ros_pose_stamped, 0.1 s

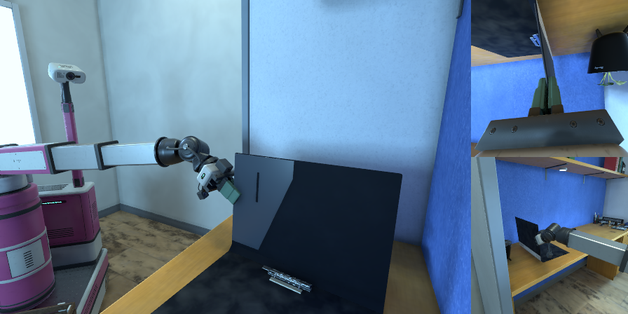R 579 859 902, 66 50 -57, -64 76 -7, 3. Camera 1153 705 1128, -95 25 -20, 26 97 -1
pose: {position: {x: 0.5789, y: 0.8586, z: 0.9019}, orientation: {x: -0.318, y: 0.826, z: 0.129, w: 0.448}}
gripper: {position: 0.0031}

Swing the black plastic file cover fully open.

pose: {position: {x: 0.5776, y: 0.8510, z: 0.9024}, orientation: {x: -0.325, y: 0.826, z: 0.134, w: 0.441}}
gripper: {position: 0.0000}
